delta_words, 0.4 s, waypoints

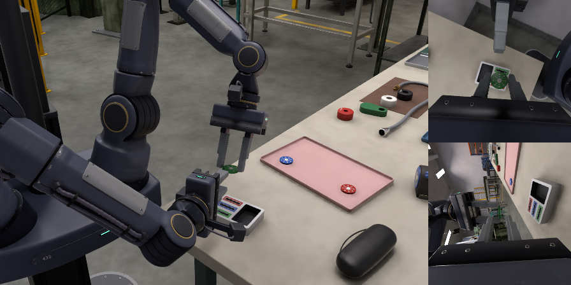R 14 506 711, 38 17 91, -7 99 -16, 24. L 36 505 777, -18 87 -45, -92 0 39, 35. Camera 638, 0 50 86, 100 0 0

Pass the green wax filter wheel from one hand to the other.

R right 18 down 8 away 44 tipaway 0 L right 1 tipaway 0 close 7
